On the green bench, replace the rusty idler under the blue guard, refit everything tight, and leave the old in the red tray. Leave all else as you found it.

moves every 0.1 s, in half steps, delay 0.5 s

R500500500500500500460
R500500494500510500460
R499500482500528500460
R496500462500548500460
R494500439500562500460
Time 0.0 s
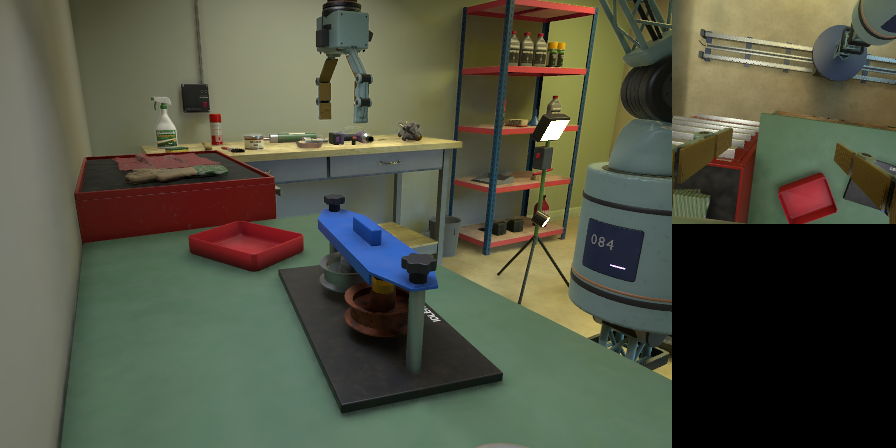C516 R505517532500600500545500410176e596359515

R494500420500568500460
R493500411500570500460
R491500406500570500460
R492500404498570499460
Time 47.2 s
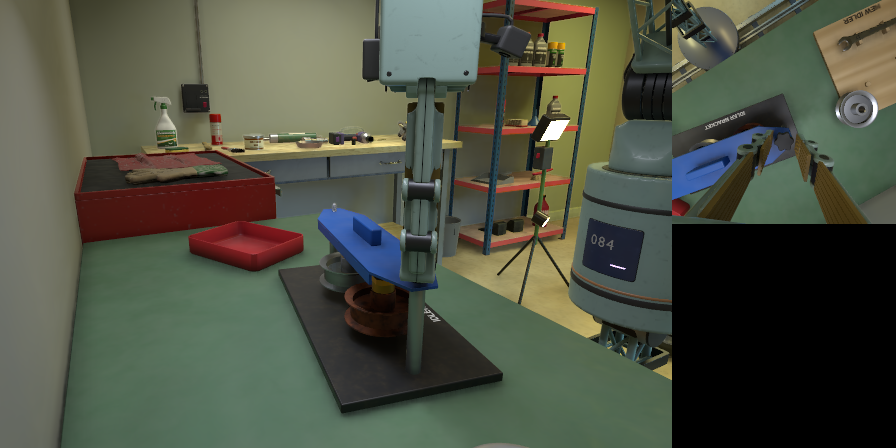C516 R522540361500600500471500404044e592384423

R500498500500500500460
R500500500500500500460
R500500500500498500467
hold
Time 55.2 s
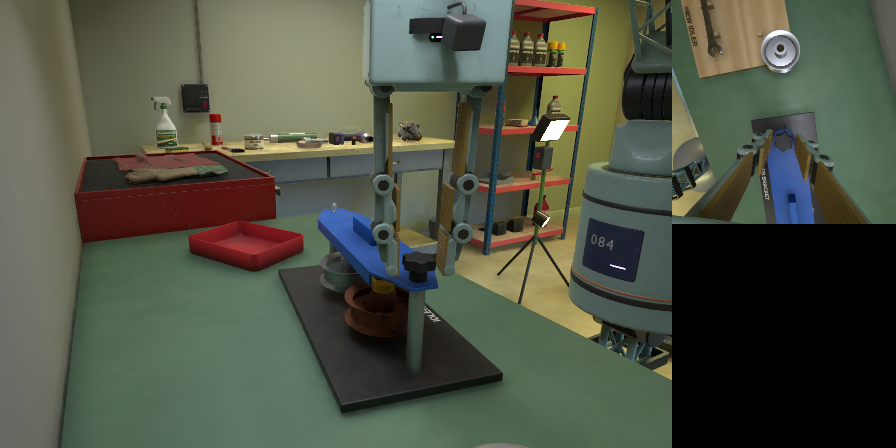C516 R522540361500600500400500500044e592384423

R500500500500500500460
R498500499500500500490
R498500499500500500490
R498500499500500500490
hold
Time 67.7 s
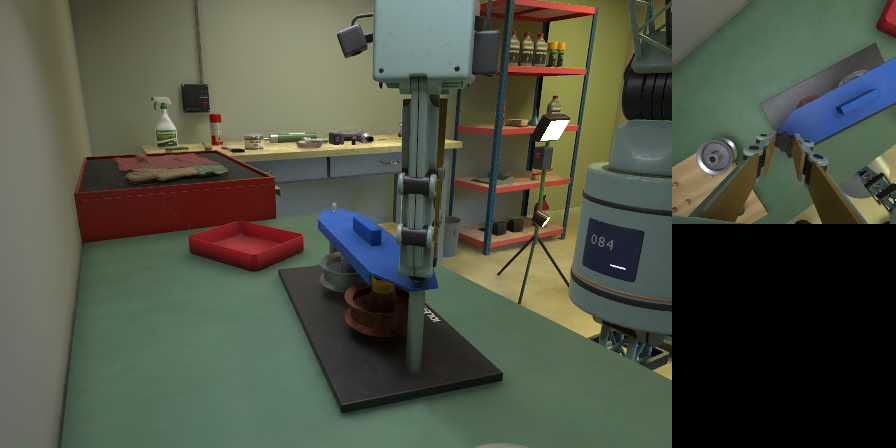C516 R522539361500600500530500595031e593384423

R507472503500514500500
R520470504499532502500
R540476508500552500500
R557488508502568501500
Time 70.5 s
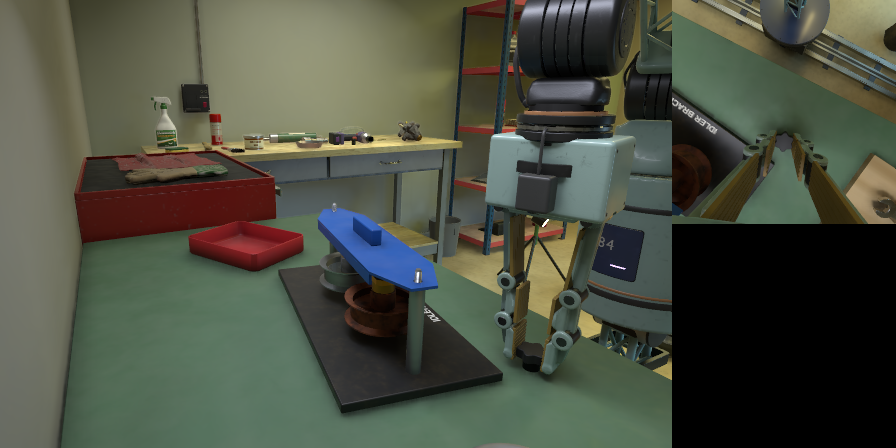C516 R558571367500600500571500429031e600386412

hold
R500498500
R500494500
R500484500
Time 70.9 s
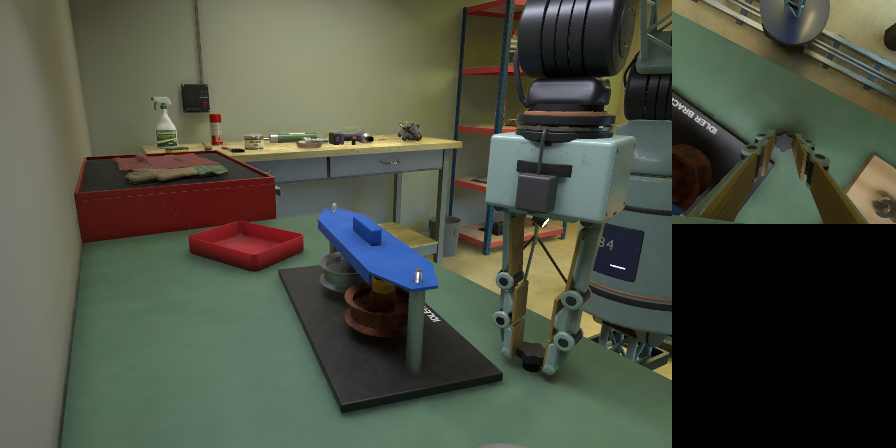C516 R558571367500600500571500429035e600386412

R500474500
R500458500500510500490
R497442501500526500500
R489424506500548500500
R479410513501566498500
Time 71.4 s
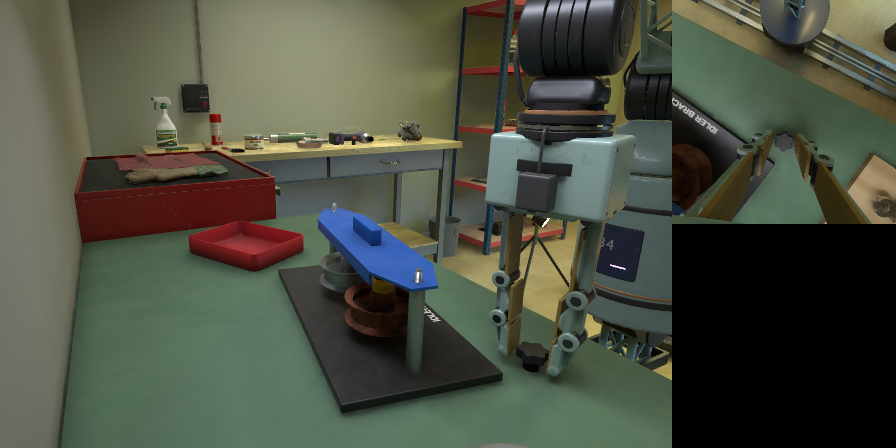C516 R558571367500600500571500429044e600386413

R467408523501576498500
R454414533501580498500
R440428540503582499500
R429440547503582499500
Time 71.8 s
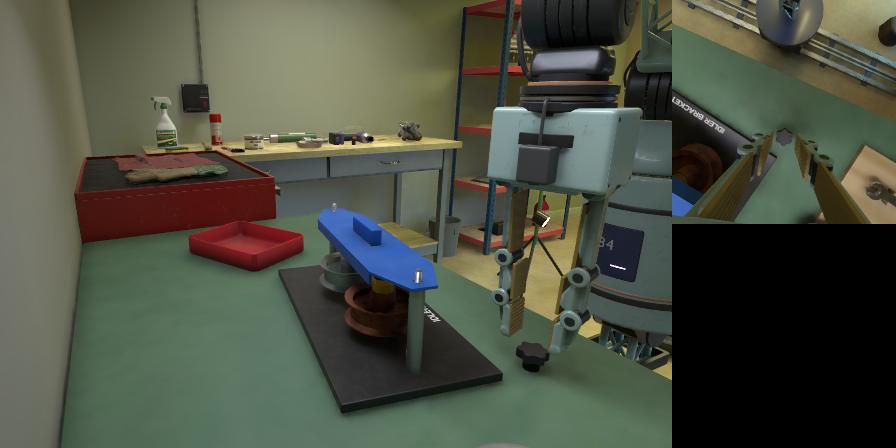C516 R558563367500600499564500424043e604381417

R422456553503580499500
R416468558500580500500
R413480560502582501500
R413488560502582501500
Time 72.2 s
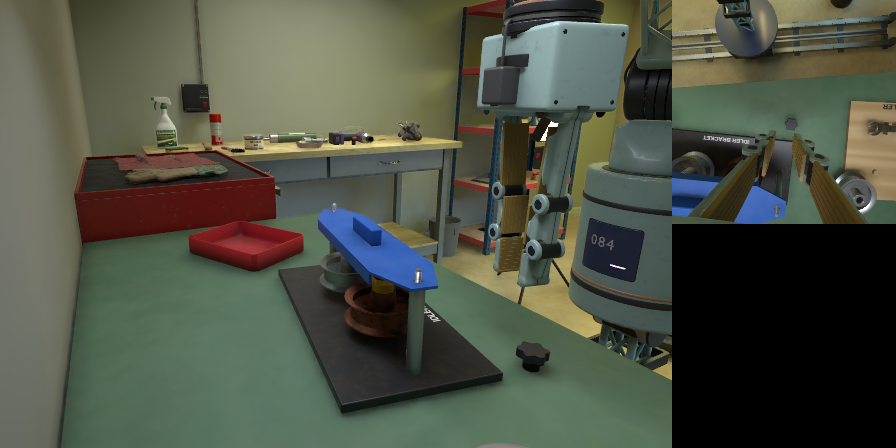C516 R552544371500600499517499402034e608371428

R414494558502580501500
R416500558501580503500
R428512550503570503500
R448526537503554503500
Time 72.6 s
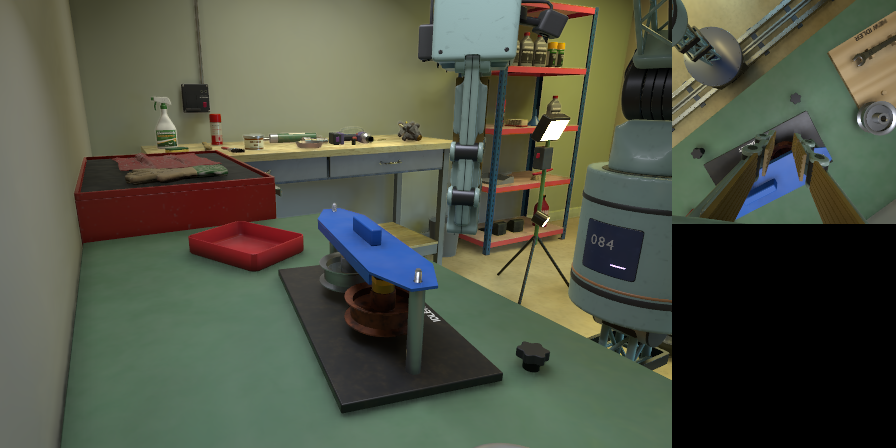C516 R537533382500600499460499409034e603369437

R468534519503534503500
R488536508
R497534501501502503500
R500530500
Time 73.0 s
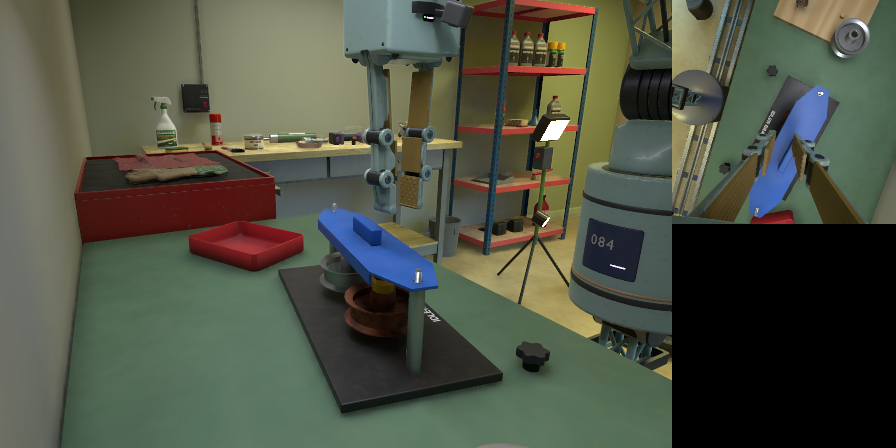C516 R519531394501600499415501447034e594371444

R500520500
R503514499
R502508501499500502466
R500504500
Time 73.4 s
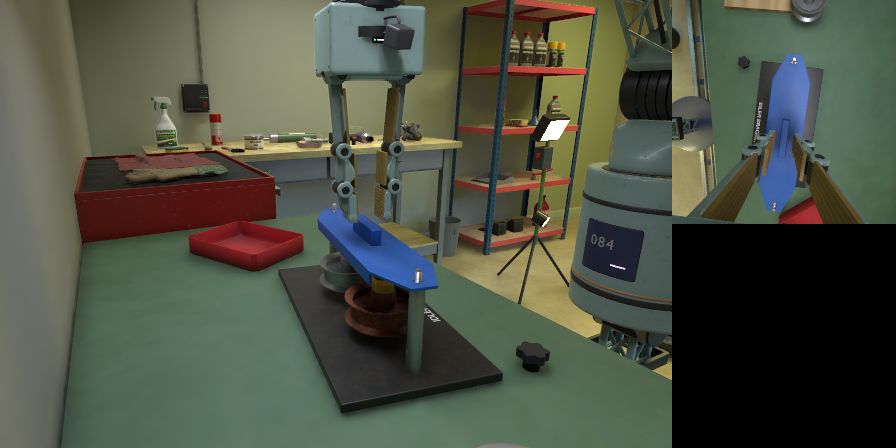C516 R511537399501600500404501473034e587376445

R500500500500500500500
hold
hold
hold
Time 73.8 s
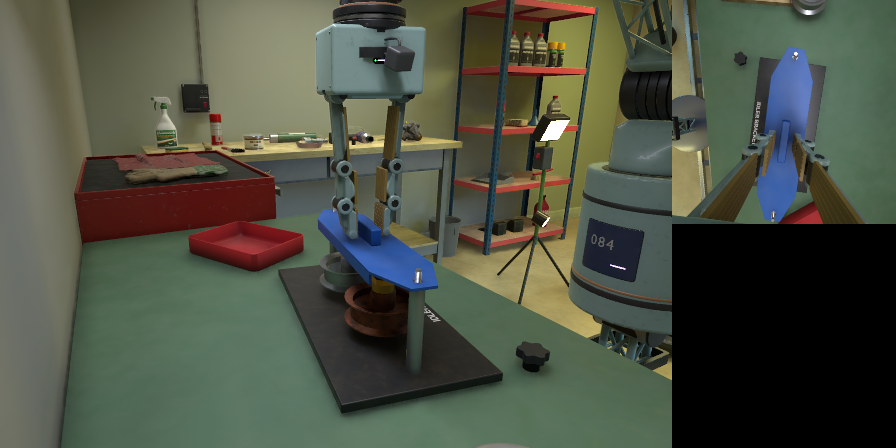C516 R511542399500600500404500472034e585378444

hold
hold
hold
hold
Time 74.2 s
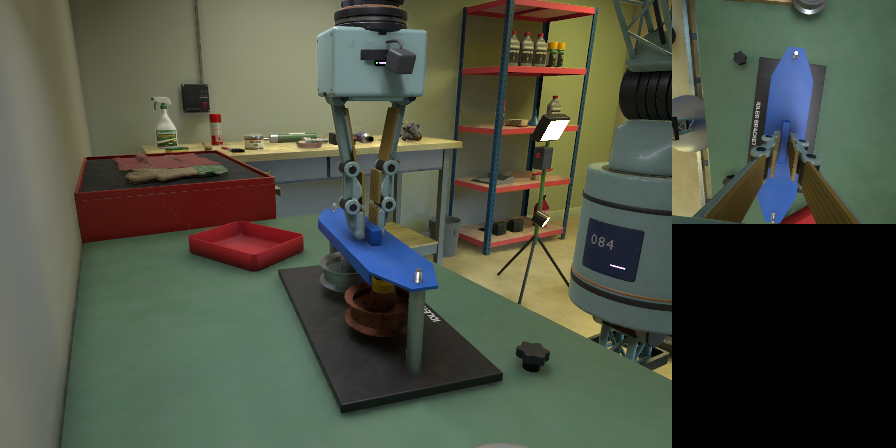C516 R511543399500600500404500472015e585378444

hold
hold
hold
R500496500
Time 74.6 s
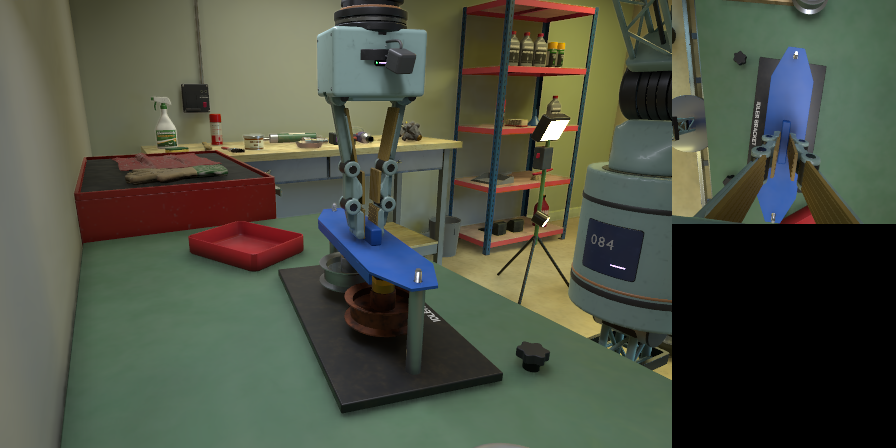C516 R511543399500600500404500472014e585378444

R500490500
R500478500
R496468498
R482458497
R460454492
R429468484
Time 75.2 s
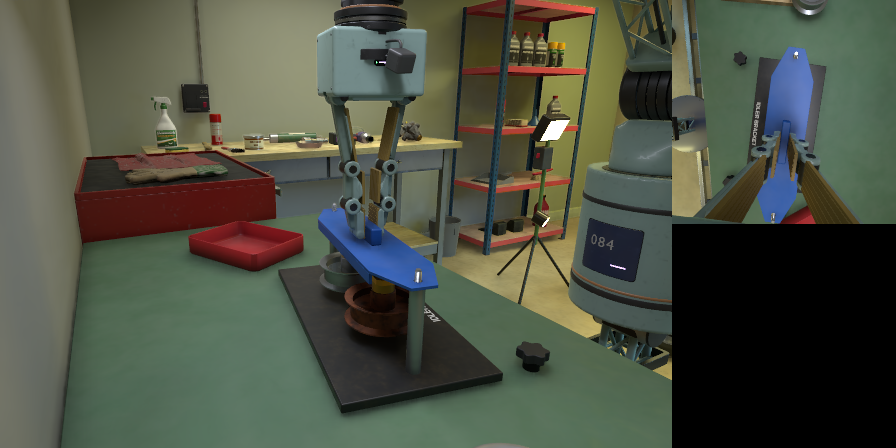C516 R511542399500600500404500472014e585378444

R403484478
R387500475
R385508475
R385516475
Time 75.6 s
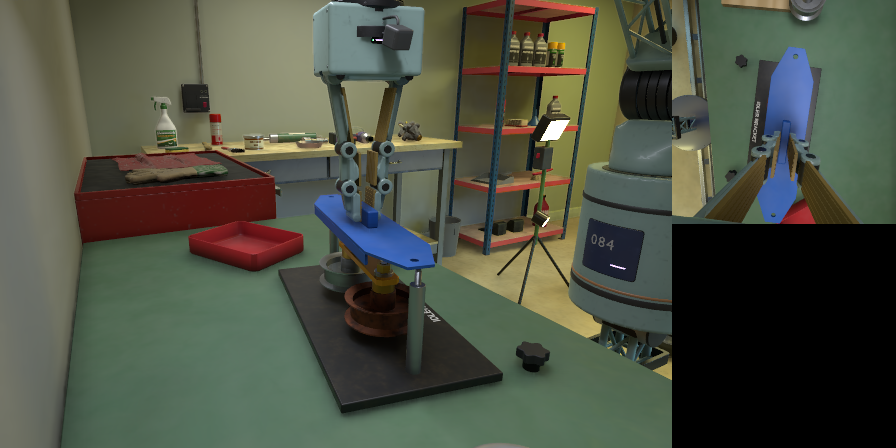C516 R509535399500600500404500472014e587376445

R387522475
R389532476
R391544475
R400560476
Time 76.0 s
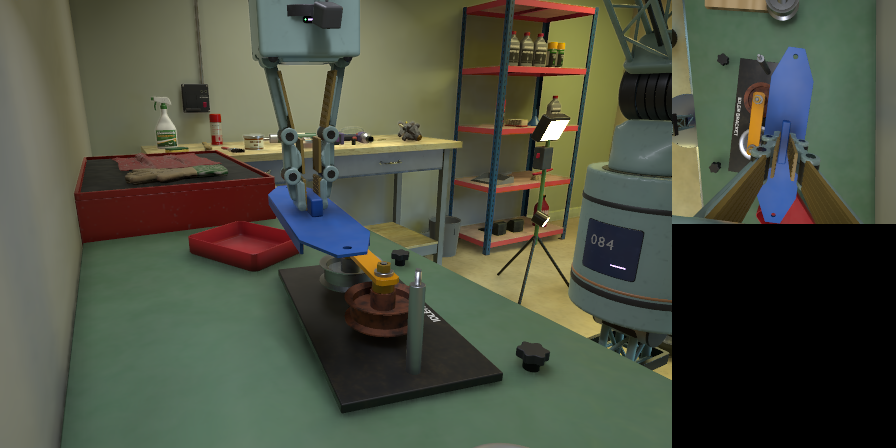C516 R492532395502600501404502472014e578385443

R409572480
R426588485
R444600488
R467596491
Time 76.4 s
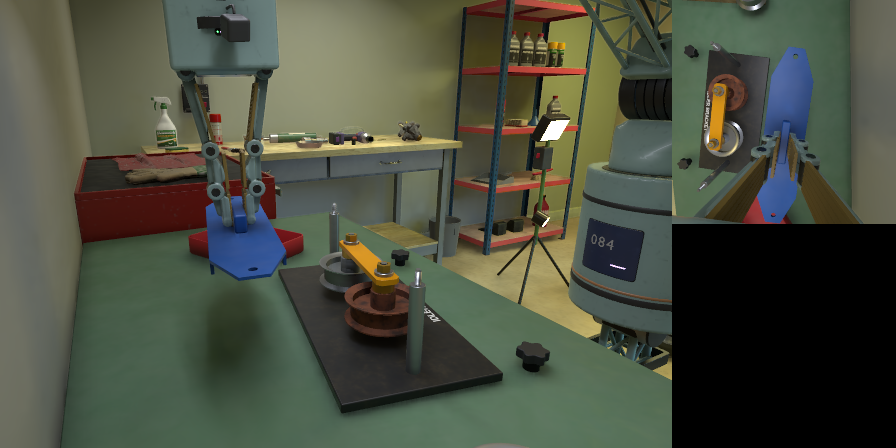C516 R466536389502600501404503472014e562403439

R483582493
R494556498
R500538500
R503518499
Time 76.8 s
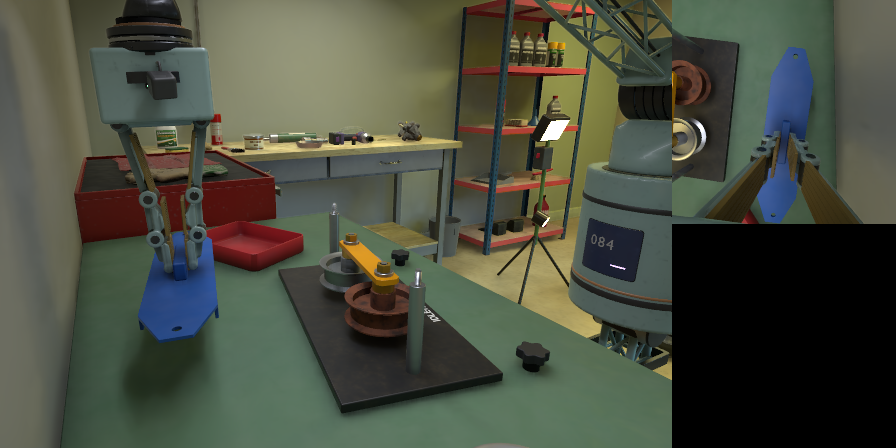C516 R449552386502600501404503472014e548427435

R503510499
hold
hold
hold
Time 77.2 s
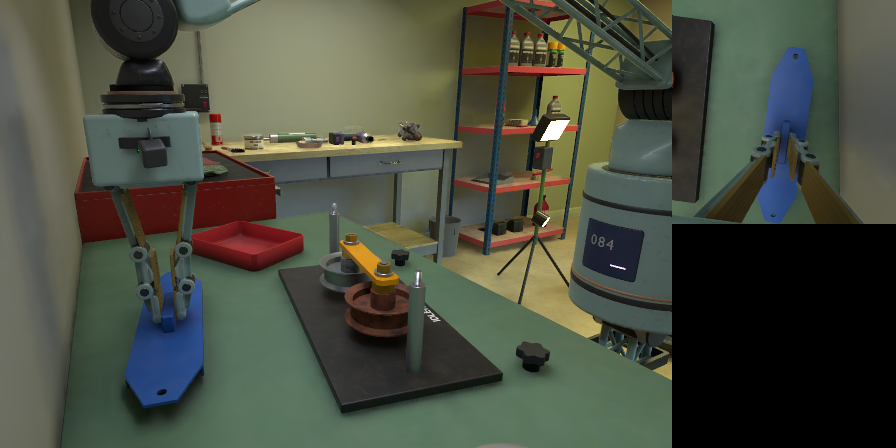C516 R445567385500600500404500472014e543439433

hold
R498502499500500500517
hold
hold
hold
